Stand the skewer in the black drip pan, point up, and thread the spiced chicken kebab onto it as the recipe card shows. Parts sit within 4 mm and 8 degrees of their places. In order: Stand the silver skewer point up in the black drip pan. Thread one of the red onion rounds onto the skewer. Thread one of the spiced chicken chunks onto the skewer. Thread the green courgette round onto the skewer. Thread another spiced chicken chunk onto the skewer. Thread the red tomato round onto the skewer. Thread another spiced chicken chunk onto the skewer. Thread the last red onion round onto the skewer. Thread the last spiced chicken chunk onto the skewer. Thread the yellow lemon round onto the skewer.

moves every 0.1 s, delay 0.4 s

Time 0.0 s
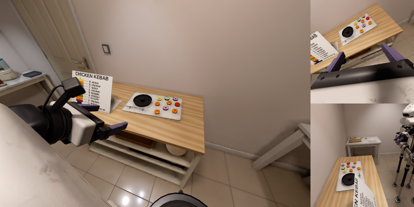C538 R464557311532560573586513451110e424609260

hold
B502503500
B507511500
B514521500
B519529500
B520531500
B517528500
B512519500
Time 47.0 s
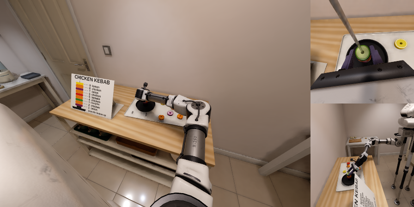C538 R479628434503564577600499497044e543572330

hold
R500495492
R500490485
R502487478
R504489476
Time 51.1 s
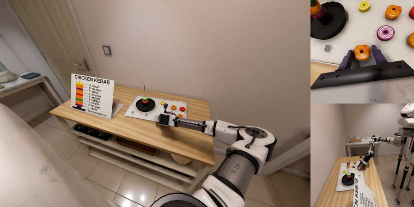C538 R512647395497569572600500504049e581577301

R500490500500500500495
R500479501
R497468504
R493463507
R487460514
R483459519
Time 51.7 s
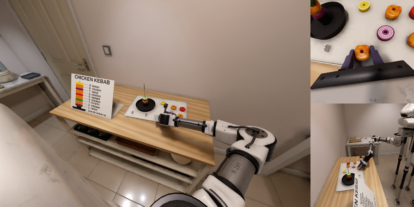C538 R512646395497569572600500504044e581576300

R479457524e478470518
R478455525e476471518
R477454526
R477454526
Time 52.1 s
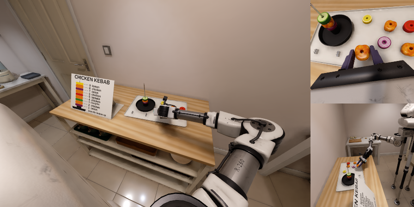C538 R509632398497569572600500504044e579566302

R476454527
R476454527
R478456525e475497519
R480460523e477502518
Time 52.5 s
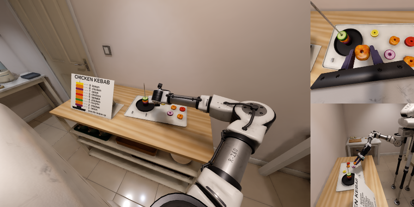C538 R501615408497569572600500504044e570555309

R485471517
R490480511
R495489506
hold
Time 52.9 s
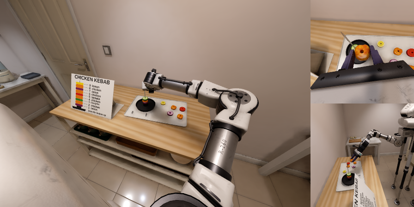C538 R492596419497569572600500504044e559550316

R500499501
hold
hold
hold
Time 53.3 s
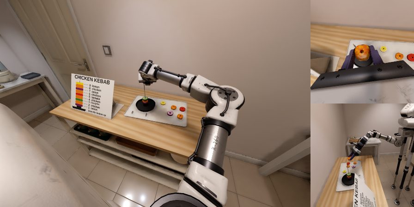C538 R487587424497569572600500504044e554549320

hold
R494498507
R487497515
R481497521
R481498522
R486503517
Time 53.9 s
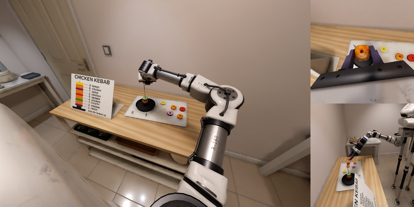C538 R487587425497569572600500504044e553549320

R492509510
R497514504e496505504
R499516502e500504501
R499521500e502507501
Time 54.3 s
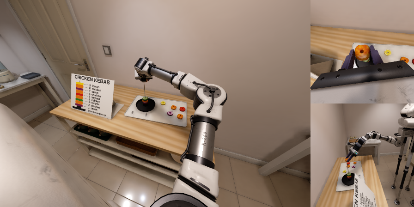C538 R481586432497570572600500505044e545551325

R500528500e503511502
R501539500
R501548500
R500553499
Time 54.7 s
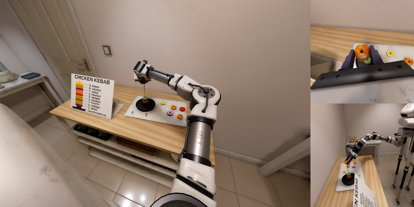C538 R478592435497569572600500504044e542553327

R500550499e501523504
R500540499
R500529500
R500520500
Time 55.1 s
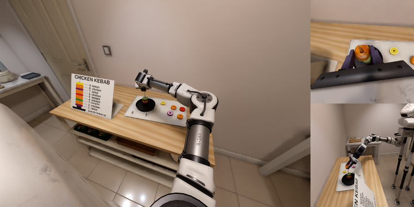C538 R478608435497569572600500505044e543560328

R500514500500500500519
hold
R500501500
R500500500
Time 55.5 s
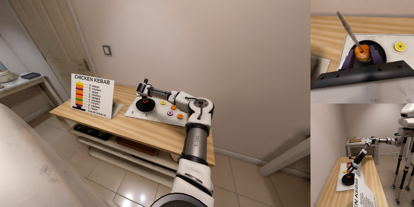C538 R478623434497569572600499505044e544568330

hold
hold
hold
hold
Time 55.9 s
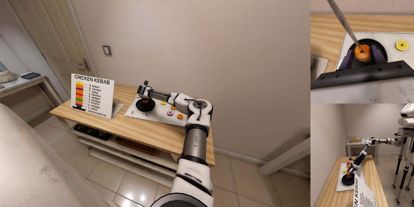C538 R478626434497569572600500505061e544570330

R500495491
R501490482
R505486475
R508487475500501500500
R516492479500506499500e515487490
R523497486500512499500e508490494
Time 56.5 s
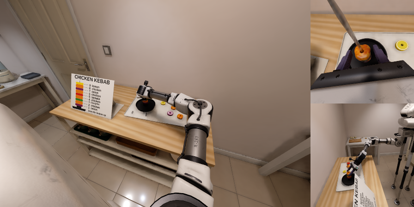C538 R478626433497569572600500504063e544570329

R531503493500517500500e504495497
R536507497500520500500
R540509499500521499500
R540509499500521499500
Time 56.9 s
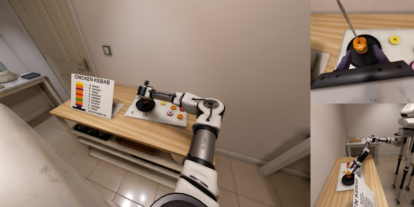C538 R482620424499569573600499501063e551565325

R540509499501520500500
R540509498501520500500
R540509498500521499500
R540509498500521499500e498504502
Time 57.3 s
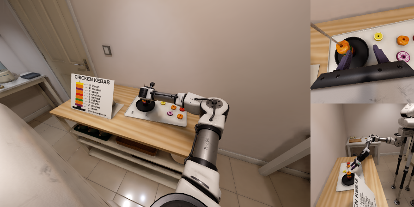C538 R496622422519568571597498476063e553564324

R539509498500520499500e497502502
R539509497501520500500
R539509497501521500500
R539508497501521499500
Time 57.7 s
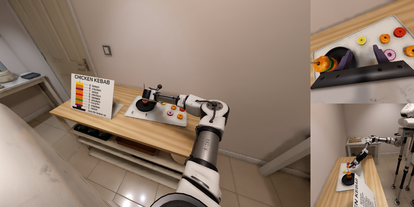C538 R512626421539567563586498449063e554567324

R538509497500521499500
R538509496500520499500
R538509496500520500500
R537508496501520500500
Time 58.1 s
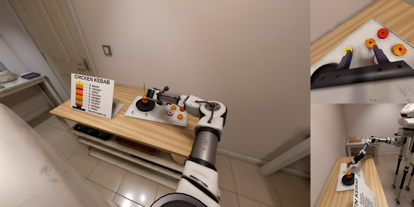C538 R528629420555566550568498427063e554569325

R530506497501517500500e493505504
R522505498500512499500
R513503499500507499500
R506502499
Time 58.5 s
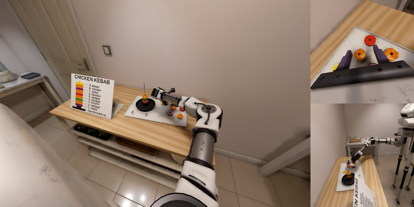C538 R543633418568566533545498411063e552573326

hold
hold
hold
hold
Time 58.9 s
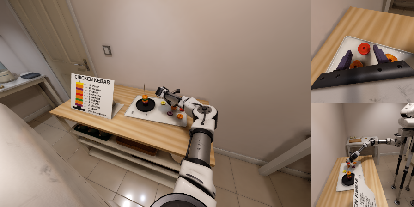C538 R553635417573565520528498404063e550576327

hold
R505509501
R510518503
R514524504
R513523504
R510519503
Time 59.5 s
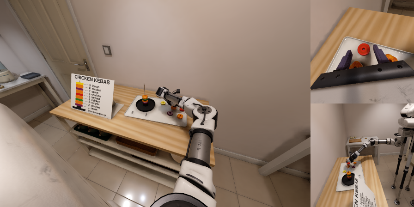C538 R553635417574565520527498404063e550576327

R508514502
R504507501
hold
hold
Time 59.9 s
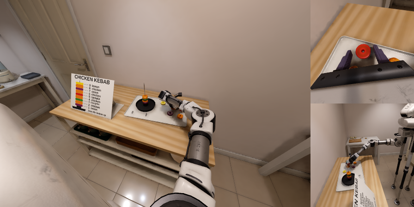C538 R558644418574565519527498404063e550581327

R500500500500500500477
hold
hold
hold
hold
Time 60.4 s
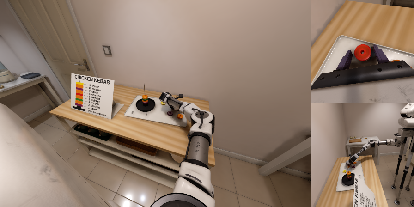C538 R560647419574565520527498404063e549583327

hold
hold
hold
hold
R500500500500500500496
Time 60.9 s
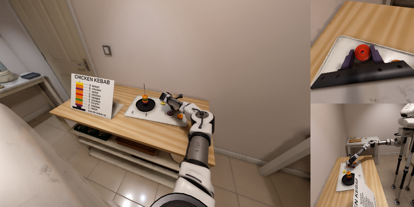C538 R560647419574565520527498404045e549583327

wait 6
R500491500
R499481500
R493470501500497500500e505480498
R486465501500494500500
R475465502500488500500
R467469502500484500500
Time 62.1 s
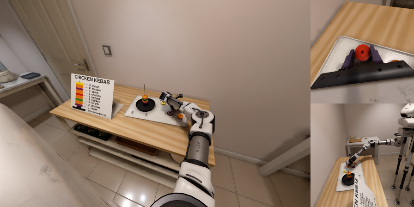C538 R560645419574565520527498404044e550583327

R461471503500481500500
R460472502500481500500e506479494
R459472502500480500500e504479495
R459472502500480500500e503480495
